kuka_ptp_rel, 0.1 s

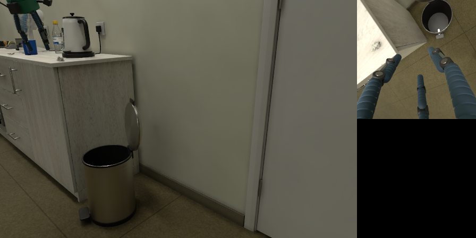R joints -41 18 39 82 -10 21 -136, 648 513 885, 29 17 -94, 12 -98 -14, 72. Torso joints 104. Camera 219 -648 924, 70 64 -32, 67 -74 -1

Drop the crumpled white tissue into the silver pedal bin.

PTP_REL {A1 -0.71, A2 0.79, A3 1.03, A4 -2.78, A5 -5.15, A6 -1.04, A7 7.15}
GRIP(62.2)
